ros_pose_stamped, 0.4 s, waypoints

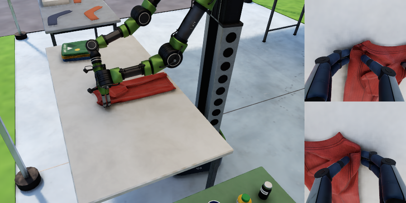R 634 18 19, -2 10 -99, 19 -98 -11, 27, tips 0 -22 145, 12 22 147, -12 21 147. L 619 190 19, 2 -10 -99, 20 -98 10, 26, tips 0 22 146, 12 -21 147, -12 -21 147. Base. Camera 583 1340 912, -16 -77 -62, -98 20 0
right_pose: {position: {x: 0.6344, y: 0.0181, z: 0.0189}, orientation: {x: -0.994, y: -0.094, z: 0.003, w: 0.053}}
right_gripper: {position: 0.0266}
right_thumb: {thumb_x: 0.0000, thumb_y: -0.0223, thumb_z: 0.1455}
right_index: {index_x: 0.0115, index_y: 0.0215, index_z: 0.1467}
right_middle: {middle_x: -0.0115, middle_y: 0.0214, middle_z: 0.1466}
left_pose: {position: {x: 0.6189, y: 0.1898, z: 0.0190}, orientation: {x: 0.994, y: 0.099, z: 0.006, w: 0.051}}
left_gripper: {position: 0.0261}
left_thumb: {thumb_x: 0.0000, thumb_y: 0.0218, thumb_z: 0.1455}
left_index: {index_x: 0.0115, index_y: -0.0214, index_z: 0.1469}
left_middle: {middle_x: -0.0115, middle_y: -0.0214, middle_z: 0.1469}
base: {forward: 0.0000, left: 0.0000, turn_left: 0.000}

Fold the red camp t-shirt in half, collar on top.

right_pose: {position: {x: 0.6322, y: 0.0246, z: 0.0160}, orientation: {x: -0.994, y: -0.094, z: 0.004, w: 0.054}}
right_gripper: {position: 0.0128}
right_thumb: {thumb_x: 0.0000, thumb_y: -0.0149, thumb_z: 0.1454}
right_index: {index_x: 0.0115, index_y: 0.0137, index_z: 0.1465}
right_middle: {middle_x: -0.0115, middle_y: 0.0145, middle_z: 0.1465}
left_pose: {position: {x: 0.6198, y: 0.1826, z: 0.0162}, orientation: {x: 0.994, y: 0.098, z: 0.005, w: 0.053}}
left_gripper: {position: 0.0120}
left_thumb: {thumb_x: 0.0000, thumb_y: 0.0143, thumb_z: 0.1454}
left_index: {index_x: 0.0115, index_y: -0.0135, index_z: 0.1465}
left_middle: {middle_x: -0.0115, middle_y: -0.0137, middle_z: 0.1464}
base: {forward: 0.0000, left: -0.0001, turn_left: 0.000}
